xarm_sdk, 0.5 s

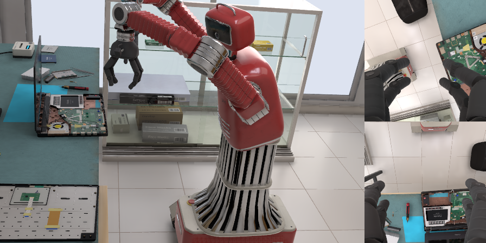R 534 -103 202, 0 0 -100, 0 100 0, 126, tips 18 -74 147, 18 74 147, -18 74 147, -18 -74 147. L 572 192 202, 1 10 -100, 93 -35 -2, 53, tips 18 36 147, 18 -33 147, -18 -33 147, -18 33 147. Camera 661 1699 831, -18 -87 -45, -98 15 10
right.set_servo_cartesian([534.0, -102.5, 202.4, -179.9, -0.1, -180.0])
right.set_gripper_position(850)
right.move_thumb(18.4, -73.8, 146.7)
right.move_index(18.4, 73.6, 146.7)
right.move_middle(-18.4, 73.6, 146.7)
right.move_ring(-18.4, -73.6, 146.7)
left.set_servo_cartesian([571.9, 192.3, 202.5, -178.7, -5.6, 69.1])
left.set_gripper_position(357)
left.move_thumb(18.4, 35.6, 146.5)
left.move_index(18.4, -33.3, 146.5)
left.move_middle(-18.4, -33.3, 146.5)
left.move_ring(-18.4, 33.3, 146.5)

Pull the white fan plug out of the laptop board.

right.set_servo_cartesian([534.2, -102.6, 202.1, -180.0, -0.1, -180.0])
left.set_servo_cartesian([592.0, 148.3, 179.9, -179.6, -6.9, 89.3])
left.set_gripper_position(375)
left.move_thumb(18.4, 35.6, 146.7)
left.move_index(18.4, -36.0, 147.0)
left.move_middle(-18.4, -36.0, 147.0)
left.move_ring(-18.4, 36.0, 147.0)
